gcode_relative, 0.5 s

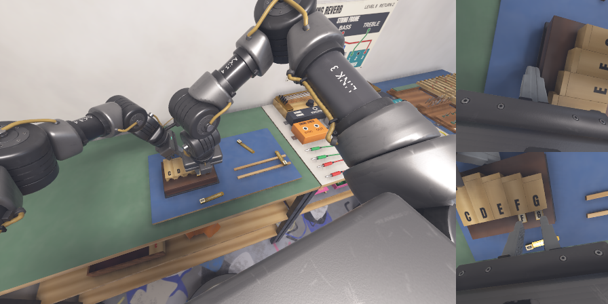R 481 -105 100, 27 -2 -96, -10 -99 0, 28. L 615 -69 46, -5 -48 -88, -99 11 -1, 0. Base. Camera 120 -31 603, 59 -27 -76, -42 -91 0

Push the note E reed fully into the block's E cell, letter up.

T1 G91 G1 X-19.8 Y-106.3 Z-7.3 A0.3 B2.5 C0.0 S27.8
T2 G91 G1 X-0.1 Y3.3 Z-0.1 A0.0 B0.0 C0.0 S0.2
